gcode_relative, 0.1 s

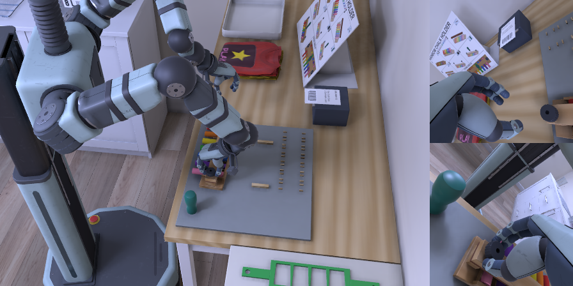R 411 -134 851, 0 3 -100, -89 47 1, 20, tips 13 22 104, 20 56 105, 5 54 104, -8 36 46. L 484 126 933, 1 6 -100, -92 -39 -3, 35, tips 13 -15 104, 20 -63 106, 5 -63 105, -8 -34 55. Base. Camera 379 -1062 1908, 4 70 -71, 100 -9 -4

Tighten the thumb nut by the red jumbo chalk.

T1 G91 G1 X0.0 Y0.0 Z0.0 A0.0 B0.0 C0.0 S5.7
T2 G91 G1 X0.2 Y-6.0 Z-14.2 A-0.9 B0.2 C2.7 S34.9
